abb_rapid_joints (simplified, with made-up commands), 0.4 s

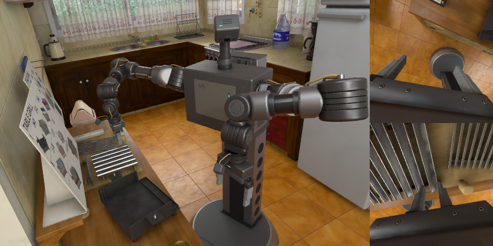R joints 124 80 -134 125 -78 -1 -26, 341 -494 86, 0 0 -100, -36 -93 0, 28. L joints 122 45 -112 132 -73 14 -18, 421 278 205, 5 -4 -100, -23 -97 3, 110. Torso joints 683. Base. Camera 966 628 785, -64 -62 -45, -67 74 -8
T_ROB_R: MoveAbsJ [124.1,79.7,-134.3,125.0,-78.0,-1.1,-26.0], v10, fine, tool0;
T_ROB_R: g_MoveTo 27.7;
T_ROB_L: MoveAbsJ [122.1,45.3,-112.4,132.0,-73.2,14.3,-17.8], v10, fine, tool0;
T_ROB_L: g_MoveTo 110.0;
Set_torso [683.5];
Set_base [0.0,0.0,0.0];

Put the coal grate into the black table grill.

T_ROB_R: MoveAbsJ [121.2,79.8,-133.6,123.2,-76.3,-2.6,-27.9], v40, fine, tool0;
T_ROB_L: MoveAbsJ [122.0,45.2,-112.5,132.0,-73.2,14.2,-17.8], v10, fine, tool0;
